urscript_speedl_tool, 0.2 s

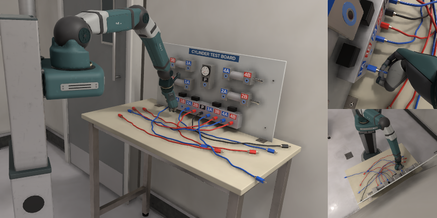R 61 505 1596, -12 65 75, 43 71 -55, 0, tips 17 34 107, 19 50 108, 7 45 63. Base. Camera 1396, 2 31 95, 100 -5 0

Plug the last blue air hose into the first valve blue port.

speedl(in_tool([0.024, -0.001, 0.013, 0.00, 0.00, 0.00]), a=5)
rq_move(255)
set_thumb([0.000, 0.000, 0.000])
set_index([0.000, 0.000, 0.000])
set_middle([0.000, 0.000, 0.000])
set_base([-0.002, 0.000, 0.00])
